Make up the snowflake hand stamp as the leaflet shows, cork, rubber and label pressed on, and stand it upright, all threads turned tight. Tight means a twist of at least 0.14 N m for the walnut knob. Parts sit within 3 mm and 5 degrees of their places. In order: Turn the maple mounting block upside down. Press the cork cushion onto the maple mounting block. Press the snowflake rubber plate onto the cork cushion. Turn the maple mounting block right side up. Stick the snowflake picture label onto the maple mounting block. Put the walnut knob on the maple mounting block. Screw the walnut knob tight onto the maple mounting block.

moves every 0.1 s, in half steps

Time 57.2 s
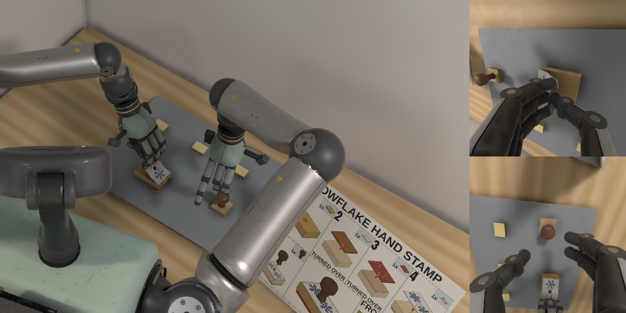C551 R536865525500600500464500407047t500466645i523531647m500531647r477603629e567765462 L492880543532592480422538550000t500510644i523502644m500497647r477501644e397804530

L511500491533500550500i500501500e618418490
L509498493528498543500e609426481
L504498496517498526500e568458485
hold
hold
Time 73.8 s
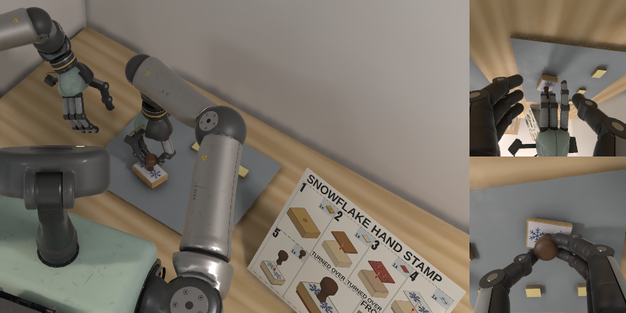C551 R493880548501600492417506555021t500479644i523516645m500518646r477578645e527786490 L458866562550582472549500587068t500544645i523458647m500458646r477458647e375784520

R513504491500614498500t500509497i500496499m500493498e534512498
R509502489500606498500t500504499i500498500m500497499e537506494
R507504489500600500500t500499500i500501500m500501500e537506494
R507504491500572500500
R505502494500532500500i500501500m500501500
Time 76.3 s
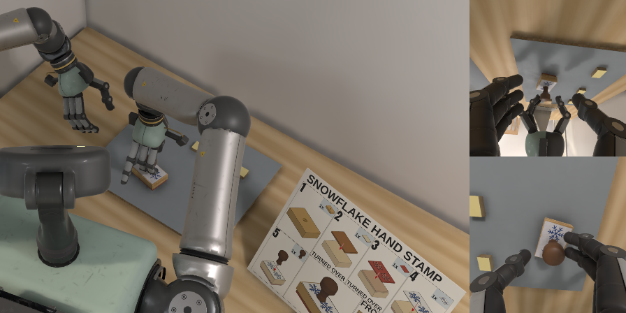C551 R493879546503600502470503405046t500467645i523530646m500531646r477601631e527774485 L458866562550582472549500587068t500544645i523458647m500458646r477458647e375784520

R501498492500392502500e506494497
R501498492498394502500e506496497
R503498490498390502500e506498499
R505498492498394502500e506500499
R507498495500392502500m500500499e506502501
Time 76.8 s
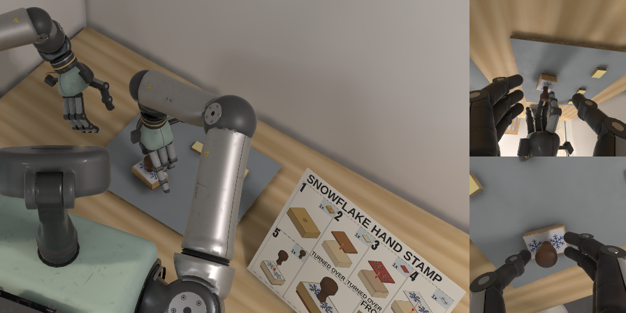C551 R493879545500600502565501424046t500467645i523530646m500531647r477601631e530772484 L458866562550582472549500587068t500544645i523458647m500458646r477458647e375784520

R507498495500392502500e506506503
R507498495500390500500e502506502
R507498495500394500500e496504504
R506498497498392500500e494504503
R506498499498392500500i500499500m500499500r500502498e496506504
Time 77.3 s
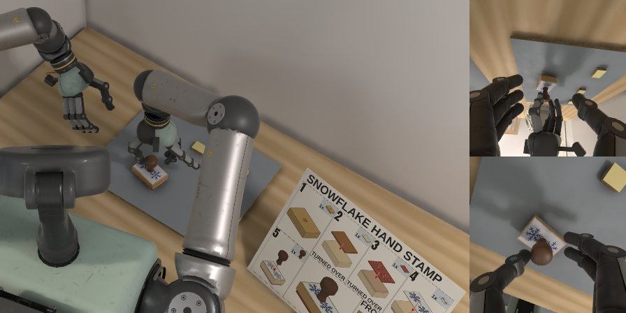C551 R494878544499600501599501515046t500467645i523530646m500531646r477601631e531772484 L458866562550582472549500587068t500544645i523458647m500458646r477458647e374784520

R506500499500396500500i500496500m500496500
R506500499500406500500i500493500m500492500
R504498498500440500500i500490500m500490500r500502498
Rt500502500i500500501m500499500
Rt500510498i500497499m500497499r500501499
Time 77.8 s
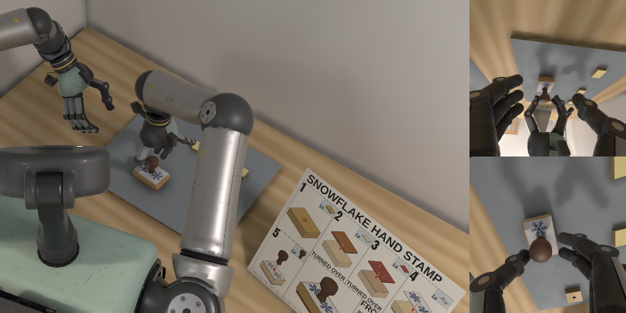C551 R495879544500600500569500573038t500467645i523523646m500523646r477600632e528770483 L458866562550582472549500587068t500544645i523458647m500458646r477458647e375784520

Rt500517496i500492497m500492497r500498502
Rt500523493i500486495m500486495r500495504
R500498498t500517494r500494505
Rt500517494i500489497m500484495r500494505
R500500498t500516495m500483495r500494504
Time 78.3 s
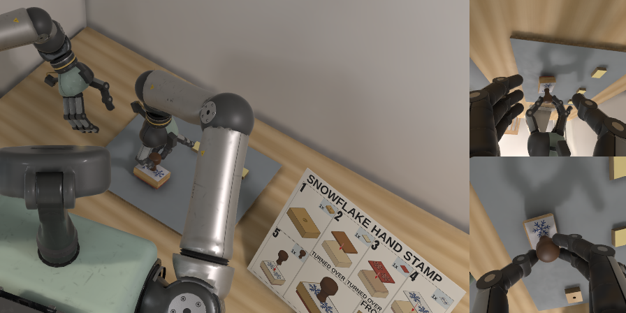C551 R495879545500600500569501572023t500479642i523515643m500520645r477594637e528770483 L458866562550582472549500587068t500544645i523458647m500458646r477458647e375784520

R500502496t500510498i500495500m500487497
R500504496502526498500m500488497r500498501
R498504496500568498500t500513496i500495498m500487496
R496504496500598500500t500515494i500493497m500486495
R496504498500612500500t500516494i500492497m500485495
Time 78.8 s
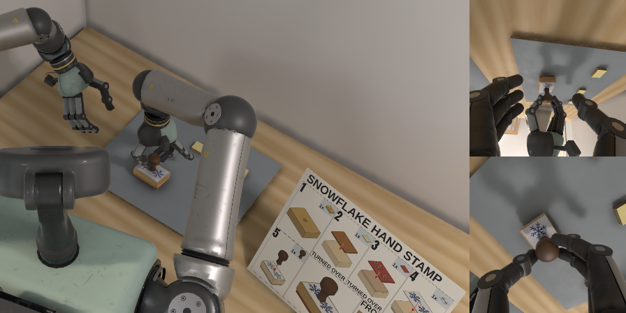C551 R495879544500600500593500538023t500479643i523514644m500519645r477584643e531773484 L458866562550582472549500587068t500544645i523458647m500458646r477458647e375784520

R496504500500618500500t500517494i500491497m500483495
R496504500500620500500m500484495
R496504500500620498500
R496504502500618498500
R498504502500616500500t500516494i500493498m500485496
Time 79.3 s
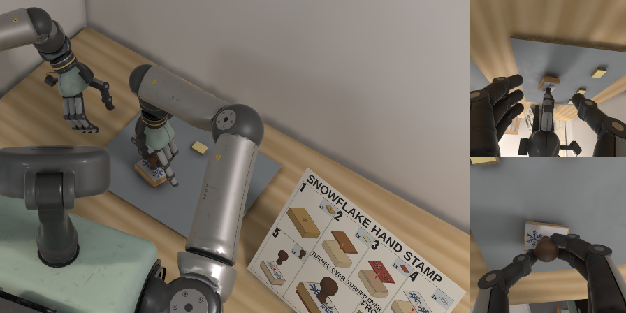C551 R493879545500600500576500435022t500478644i523512644m500518645r477584643e534782487 L458866562550582472549500587068t500544645i523458647m500458646r477458647e375784520

R500502502500618500500t500516494i500495499m500486496
R502502502500618500500t500515494i500496499m500487496e497522508
R502504500500618500500t500515495e494506503
R504504500500618500500t500514495i500496499m500488496e494504503
R506504501500618500500e496508504
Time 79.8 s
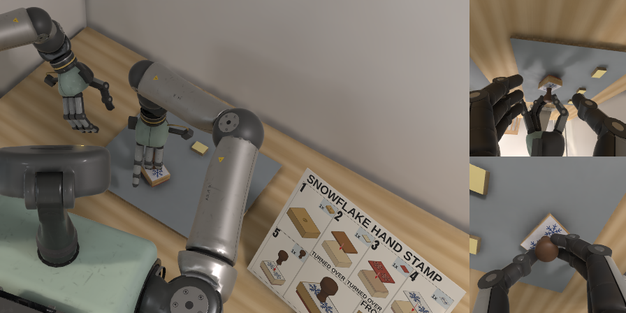C551 R493879546500600500478500402023t500478644i523513644m500518646r477584643e535785489 L458866562550582472549500587068t500544645i523458647m500458646r477458647e374784520

R506504501500620500500i500497499e494506503
R504504500500618500500e494506503
R504504498500618500500t500513495e498510504
R506504497500620500500e500508502
R509504495498618500500e502512502
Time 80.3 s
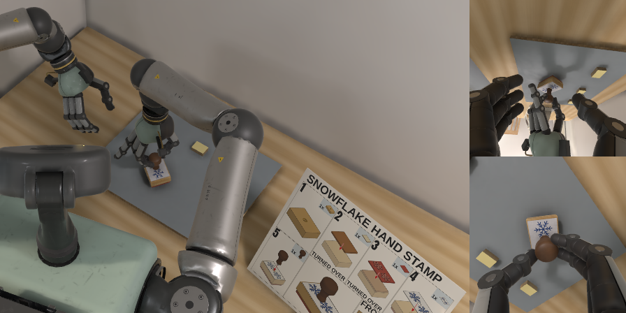C551 R494879548500600501406501466023t500478644i523513644m500518646r477584643e535786489 L458866562550582472549500587068t500544645i523458647m500458646r477458647e375784520

R507504493498616500500e502510502
R507504493500618500500e504510502
R507504491500620500500e508510501
R505504488500618500500e506508501
R505504488500616500500t500513495i500495498m500486495e506508501
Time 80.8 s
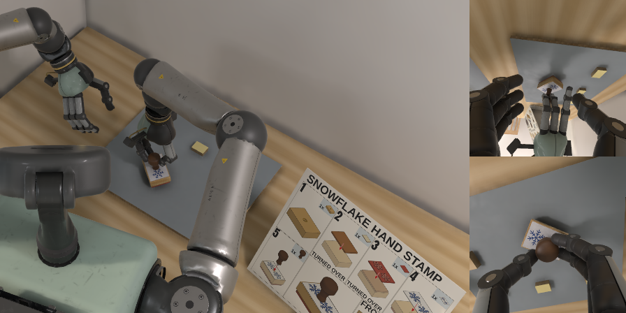C551 R495879547500600501433500575023t500479644i523514644m500519646r477584643e537787489 L458866562550582472549500587068t500544645i523458647m500458646r477458647e374784520

R503504488498612500500t500507498i500497499m500493498r500502499e498498500
R503504488498608500500t500501500i500500501m500500501r500501500e500502500
R501504490498584500500t500499500i500501500m500500501e502510502
R501504494498540500500i500501500m500501500
R502502496500510500500t500499500i500501500r500499500
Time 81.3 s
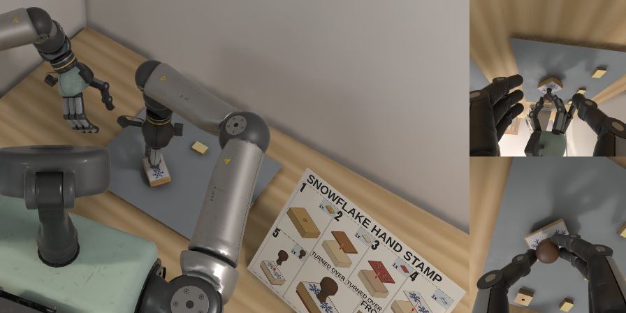C551 R496879546500600500505500600027t500477644i523514645m500522647r477584643e538787488 L458866562550582472549500587068t500544645i523458647m500458646r477458647e374784520

Rt500499500i500503500m500500499r500501500
Rt500494500i500509501m500504500r500503498
Rt500488500i500515501m500509500r500511493
R500498498500472500500t500491500i500512501m500510500r500512492
R500498500500434500500t500495501i500508501r500510493
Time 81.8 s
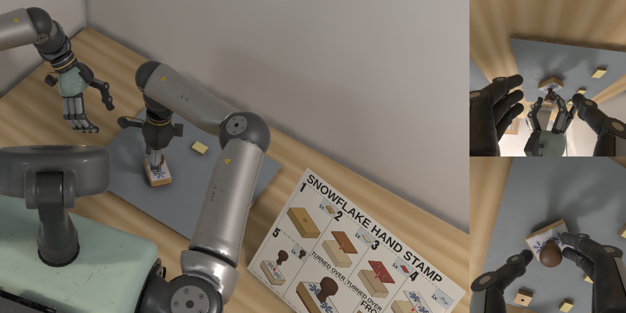C551 R496880546500600500498500600044t500468644i523527646m500530646r477593637e538787488 L458866562550582472549500587068t500544645i523458647m500458646r477458647e374784520

R500498502500408500500t500499501m500502500r500506495
R500498502500396502500m500499501r500505496e478476498
R498496502500392502500r500505495
R498496500500392500500m500499500r500504496
R496498500500394500500
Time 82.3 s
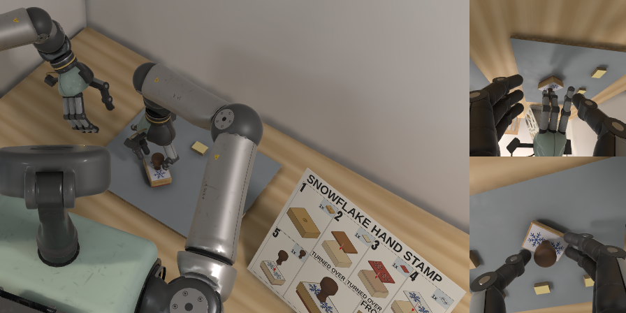C551 R495879547500600500418500557046t500467645i523530646m500532647r477599632e533780487 L458866562550582472549500587068t500544645i523458647m500458646r477458647e374784520

R496498500502390502500r500502498e472474495
R498498498502392502500r500502498
R496496496500392500500e480488498
R496496496500392500500r500505496e490502503
R496498496500390502500e496506504
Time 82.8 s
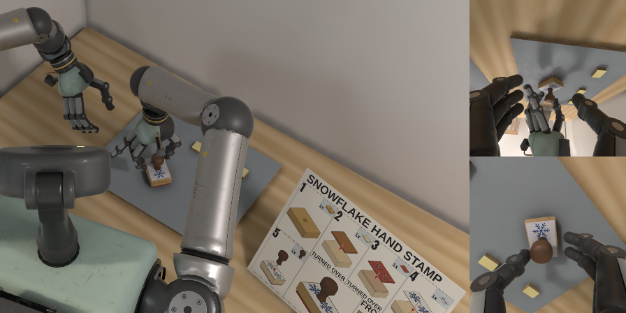C551 R494879547500600500408500460046t500467645i523530646m500531646r477598634e529775486 L458866562550582472549500587068t500544645i523458647m500458646r477458647e375784520

R497498494500392502500r500506494e496502502
R497498494500392500500r500503497e496500500
R499496492502392500500r500503497e498502502
R499498492500390502500e500502500
R501498492500392502500e496498500
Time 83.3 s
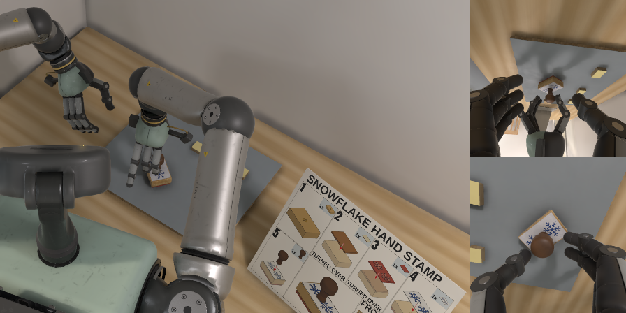C551 R493879546500600500485500401046t500467645i523530646m500531646r477600631e529774485 L458866562550582472549500587068t500544645i523458647m500458646r477458647e375784520

R503498492500390500500e496498500
R503498492502392500500e500500500
R503498492500392502500e500500500
R505498492500392502500e500500500
R507498495500392500500e502502500
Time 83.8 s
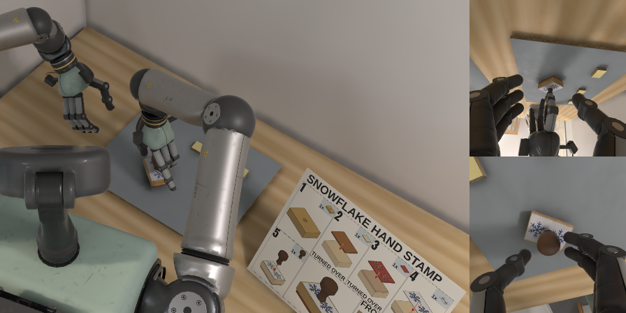C551 R493879544500600500576500435046t500467645i523530646m500531646r477601631e529773485 L458866562550582472549500587068t500544645i523458647m500458646r477458647e375784520

R509500495502392500500e504504502
R507500495500392502500e502502500
R506498497500390502500e498500500
R506498499500392500500t500501500r500502498e498504502
R506498499500396500500t500504500i500496500m500496500
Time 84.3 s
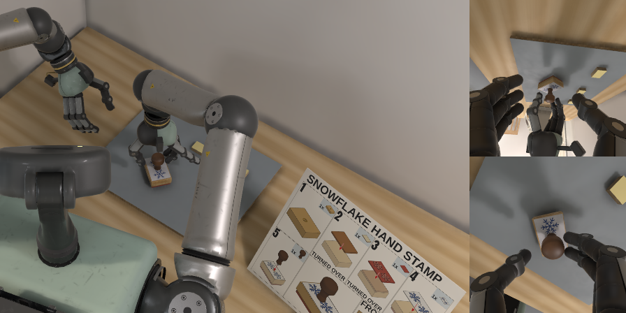C551 R495879544500600500595500530046t500467645i523530646m500531646r477601631e530772484 L458866562550582472549500587068t500544645i523458647m500458646r477458647e375784520

R506498499500402500500t500508500i500493500m500493500
R504498500500434500500t500511500i500490500m500490500
R500498498500472502500t500508500i500494500
Rt500504498i500498499m500498499r500501499
R502498496t500509496i500495498m500494498r500499501
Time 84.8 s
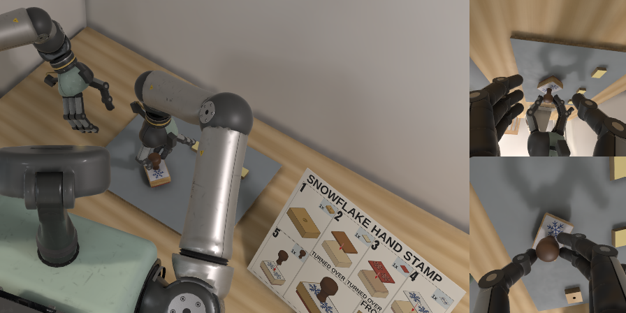C551 R495879545500600500569500573028t500477645i523521646m500523646r477600632e528770483 L458866562550582472549500587068t500544645i523458647m500458646r477458647e375784520

Rt500510495i500494497m500493497r500495504
Rt500507498i500494499m500492498r500494505
R500498498t500506499m500491498r500493505
R500500498t500508498i500494499m500490497r500494504
R500502498t500511497i500492498m500489497r500495503
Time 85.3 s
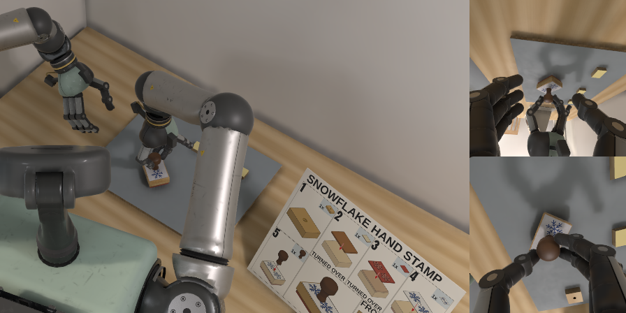C551 R495879545500600500569500572023t500481643i523517645m500521646r477591639e528770483 L458866562550582472549500587068t500544645i523458647m500458646r477458647e375784520

R500504498500518500500i500493498r500495503
R498504496500558500500t500511496i500492497m500488496r500494503
R496502496500594498500t500512495i500491497m500487496r500494503
R494502497500612498500t500515494i500489496m500484495r500495503
R494502497500618498500t500514495r500495503
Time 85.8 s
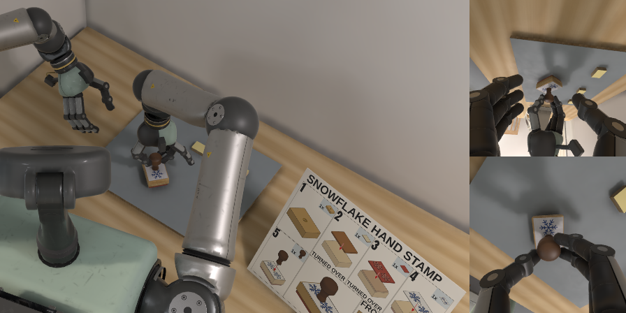C551 R495879544500600500598500521021t500482643i523517645m500521646r477583643e531774485 L458866562550582472549500587068t500544645i523458647m500458646r477458647e375784520

R494502497500616500500r500496502
R496502500500618500500t500513496i500490497m500485496r500498501
R496500502500618500500
R496500502500620498500t500512496m500486496r500499500
R498500502500620498500t500511496i500491497m500487496r500499500
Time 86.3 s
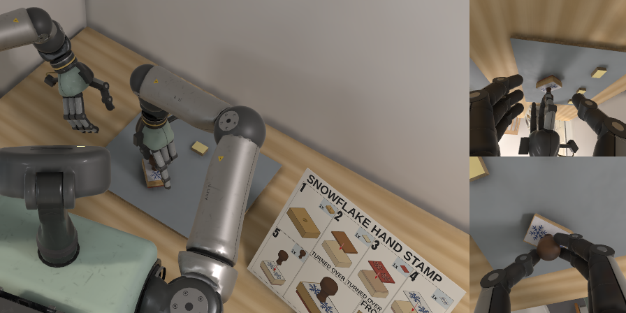C551 R493880545500600500563500422021t500482644i523517645m500521646r477579645e535783488 L458866562550582472549500587068t500544645i523458647m500458646r477458647e375784520

R500500502500616500500i500492497m500488496e499524508
R502500502500616500500t500510497m500489496r500499500e493512505
R502500500498618500500t500509497i500493498e487506505
R504500500498618500500e488502503
R504500500500618500500t500509497i500494498m500490497e492504503
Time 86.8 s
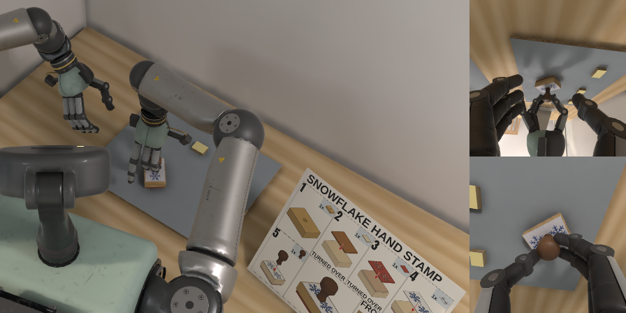C551 R493880546500600500459500409022t500481644i523517645m500521646r477577645e535786489 L458866562550582472549500587068t500544645i523458647m500458646r477458647e374784520

R506500501500616500500e496506504
R506500501500616500500t500508498e494504503
R506502499500618500500e496506504
R504500496500618500500e500512504
R504500496500618500500m500491497e502510502
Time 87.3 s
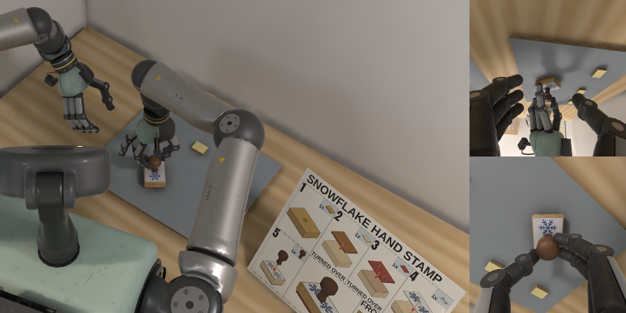C551 R494880547501600501402501482022t500481644i523516645m500520646r477577645e535786489 L458866562550582472549500587068t500544645i523458647m500458646r477458647e375784520

R504502496500618500500i500495498e502510502
R507500495500616502500t500508497m500492497e504504500
R505500494500618502500e506508501
R503500494500616500500e504506500
R503500494500612500500t500504499i500497499m500495499e502502500
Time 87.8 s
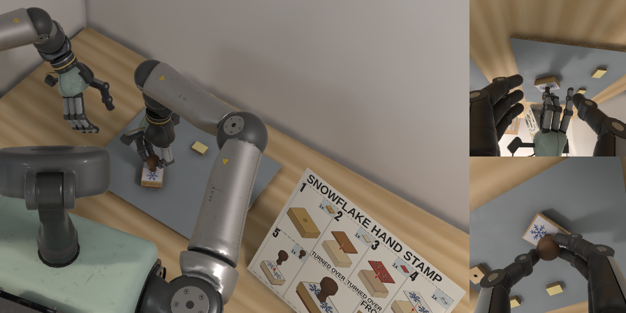C551 R496880546500600500448500585022t500481644i523517645m500520646r477577645e537787489 L458866562550582472549500587068t500544645i523458647m500458646r477458647e374784520

R503500494500606500500t500501500i500499500m500499500e502502500
R503500494502588500500t500499500i500501500m500501500e504504500
R500500496502548500500
Ri500501500m500501500
R502500500500502500500t500499500i500502500m500502500
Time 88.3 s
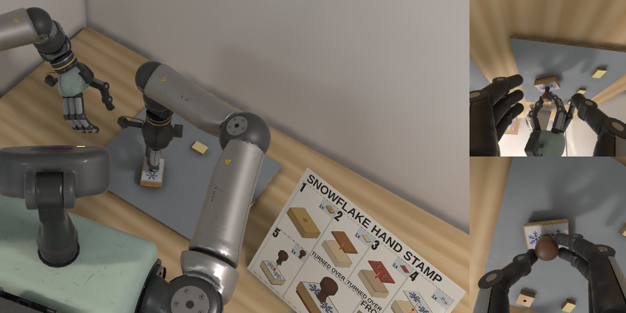C551 R496880545500600500506500600025t500478644i523518645m500521646r477577645e538787488 L458866562550582472549500587068t500544645i523458647m500458646r477458647e375784520

Rt500497500i500505500m500505500
Rt500491500i500510501m500508500r500511494
Rt500488500i500511501m500508500r500517491
R500498498500478500500r500515491
R500498498500440500500t500496500r500512492
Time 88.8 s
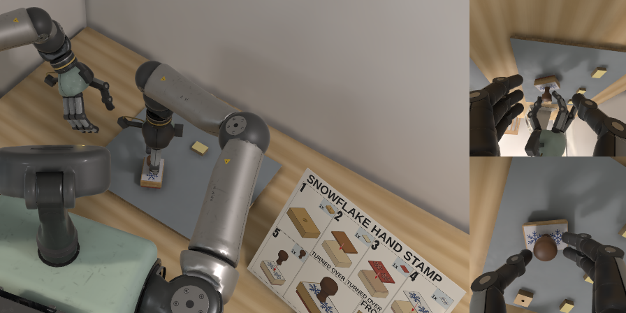C551 R496880546500600500500500600045t500468645i523529646m500530646r477592637e538787488 L458866562550582472549500587068t500544645i523458647m500458646r477458647e374784520

R500496500502412500500r500510493e484476496
R500496502502398502500
R498496502500394502500r500504497
R498498502500394500500r500502498e472476497
R498498502500392500500i500501500
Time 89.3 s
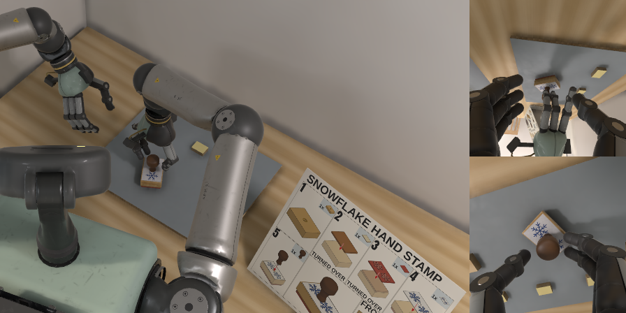C551 R495880547500600500420500560047t500467645i523530646m500531646r477602630e533780487 L458866562550582472549500587068t500544645i523458647m500458646r477458647e374784520

R496498498500392500500r500501499
R496496498500392500500
R496496498500392502500e484490498
R496498496500392502500e492496499
R499498494502394502500e496500502
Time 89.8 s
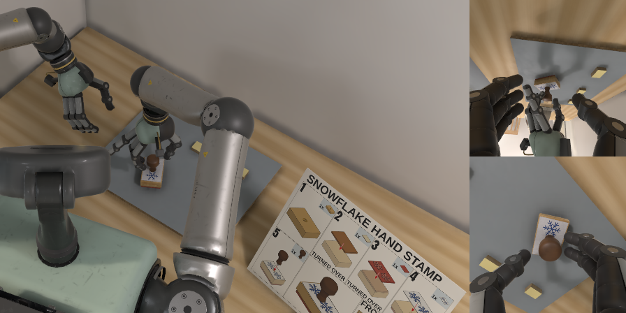C551 R494879547500600500407500464047t500467645i523531646m500531646r477603629e529775486 L458866562550582472549500587068t500544645i523458647m500458646r477458647e375784520

R497498494502392502500e496502502
R497496494500392500500e496502502
R499498492500390500500e496502502
R499498492500390500500e498504502
R501498492500390502500e500502500
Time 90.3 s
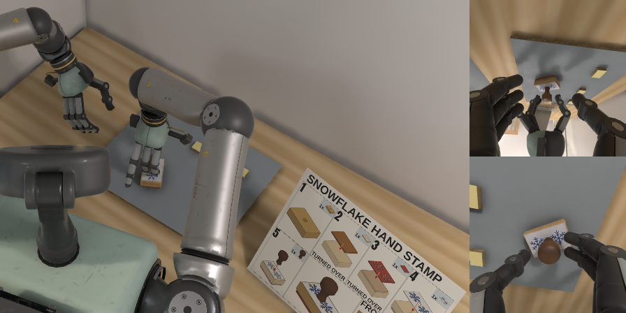C551 R493879546500600500482500402047t500467645i523531646m500531646r477603629e529775486 L458866562550582472549500587068t500544645i523458647m500458646r477458647e375784520

R501498492500392502500e498498500
R503498492502392500500e498498500
R503498492502392500500e500500500
R505498492500394502500e500500500
R507498495500390502500e500500500
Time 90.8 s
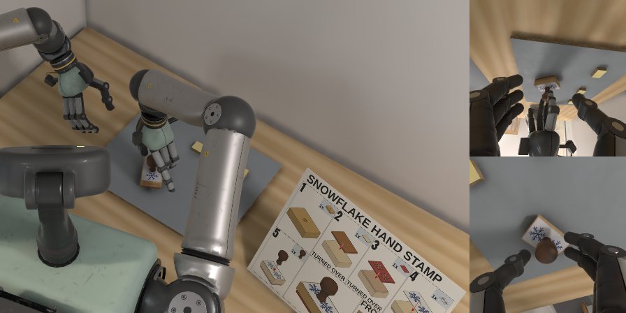C551 R493879544500600500574500432047t500467645i523531646m500531646r477603629e530773485 L458866562550582472549500587068t500544645i523458647m500458646r477458647e375784520

R507498495500392500500e502504502
R507498495500390500500e500504502
R506500497500390502500e498502502
R506500499500392502500e498502502
R506498499500394500500t500503500i500497500m500497500
